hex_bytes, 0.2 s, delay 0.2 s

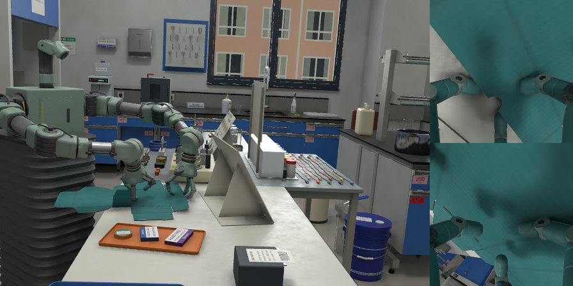R -287 515 1686, 2 84 54, -87 28 -40, 51, tips 0 -34 134, 28 16 135, -29 17 135. L -113 534 1728, -15 99 -3, -96 -16 -21, 51, tips 0 33 134, 29 -18 135, -29 -18 135. Base. Camera 1389, 1 17 98, 100 -5 0

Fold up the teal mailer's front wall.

8008008008008008008328008008008008008008008008007D28AF735800800800A2F800800800800800800800800800800800800
